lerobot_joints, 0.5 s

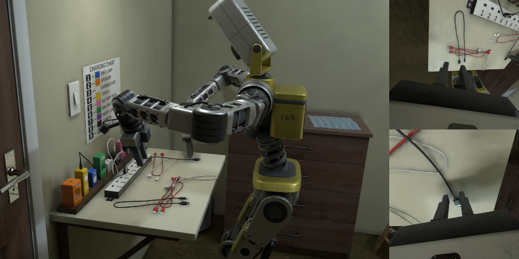R joints 88 60 -118 115 85 -64 49, 340 -247 29, -12 8 -99, 9 -99 -9, 25. L joints 108 77 -105 106 115 -87 28, 374 316 213, -10 -34 -93, 1 -94 35, 27. Torso joints 425. Base. Camera -22 1434 672, 19 -94 -29, -98 -21 3
{"right_j1.pos": 88.5, "right_j2.pos": 60.2, "right_j3.pos": -117.8, "right_j4.pos": 114.9, "right_j5.pos": 85.3, "right_j6.pos": -64.3, "right_j7.pos": 48.8, "right_grip.pos": 23, "left_j1.pos": 107.5, "left_j2.pos": 77.2, "left_j3.pos": -104.7, "left_j4.pos": 106.3, "left_j5.pos": 114.9, "left_j6.pos": -86.7, "left_j7.pos": 27.6, "left_grip.pos": 24, "t1.pos": 425.4, "forward.pos": 0.0, "left.pos": 0.0, "turn_left.pos": 0.0}

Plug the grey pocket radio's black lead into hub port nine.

{"right_j1.pos": 92.5, "right_j2.pos": 62.5, "right_j3.pos": -115.1, "right_j4.pos": 117.0, "right_j5.pos": 89.1, "right_j6.pos": -69.6, "right_j7.pos": 47.6, "right_grip.pos": 26, "left_j1.pos": 107.5, "left_j2.pos": 77.2, "left_j3.pos": -104.7, "left_j4.pos": 106.3, "left_j5.pos": 114.9, "left_j6.pos": -86.7, "left_j7.pos": 27.6, "left_grip.pos": 24, "t1.pos": 425.4, "forward.pos": 0.0, "left.pos": 0.0, "turn_left.pos": 0.0}
